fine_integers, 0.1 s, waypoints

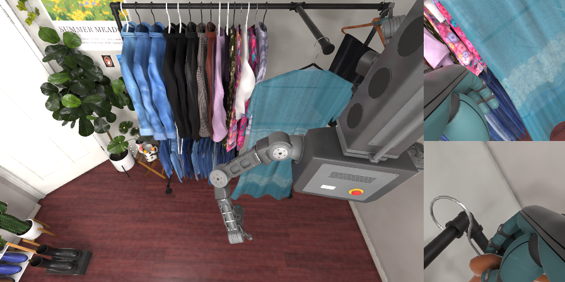R 714 -196 1893, 87 29 -40, 35 -93 8, 14, tips 16 31 124, 24 61 124, 7 59 125, -10 43 56. L -61 352 995, 37 0 -93, -93 0 -37, 52, tips 15 -13 124, 21 -80 125, 4 -80 125, -13 -81 122. Base. Camera -536 429 2285, 63 13 -77, 19 -98 -1
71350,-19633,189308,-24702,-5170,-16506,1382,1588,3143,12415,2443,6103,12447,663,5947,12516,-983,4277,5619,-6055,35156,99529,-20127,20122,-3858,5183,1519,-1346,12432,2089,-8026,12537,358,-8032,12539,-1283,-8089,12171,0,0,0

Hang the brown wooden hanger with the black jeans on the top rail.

71621,-19547,189508,-24679,-5169,-16539,0,2178,6171,11104,2122,4518,11782,589,4791,11965,-987,4271,5634,-5980,35135,99524,-20067,20147,-3818,5123,1453,-1447,12431,2082,-7947,12540,362,-7979,12537,-1279,-8072,12174,2,-7,2
